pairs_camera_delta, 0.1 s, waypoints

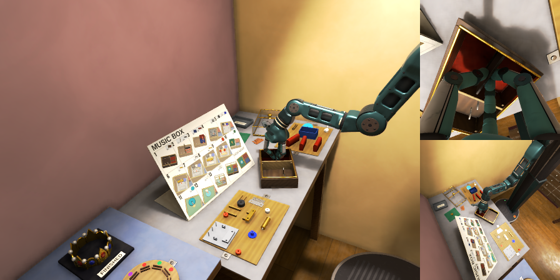R 288 71 1256, 10 84 53, 99 -5 -11, 0, tips 0 -11 151, 7 4 150, -6 3 151. Base. Camera 734, -10 -87 -48

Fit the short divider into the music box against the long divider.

position x=+0 y=+2 z=+1 rotation rx=-0.2 ry=+0.1 rz=+0.0 grip=+8 thumb thumb_x=-1 thumb_y=+23 thumb_z=-14 index index_x=-8 index_y=-14 index_z=-8 middle middle_x=+15 middle_y=-20 middle_z=-16 | base forward=+0 left=+0 turn_left=+0.0
